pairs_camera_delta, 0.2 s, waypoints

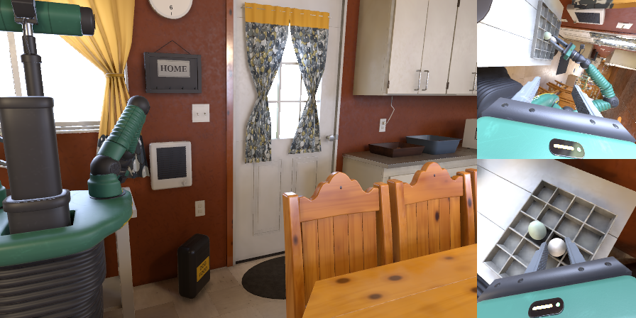R -675 181 1680, -46 81 36, 39 -18 90, 40. L -946 -9 1366, 81 39 44, 43 -90 1, 74. Base. Camera 1307, 0 -98 -20

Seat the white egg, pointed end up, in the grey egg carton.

R: position x=+0 y=+0 z=+0 grip=-3 | L: position x=+0 y=+0 z=+0 | base forward=+0 left=+0 turn_left=+0.0
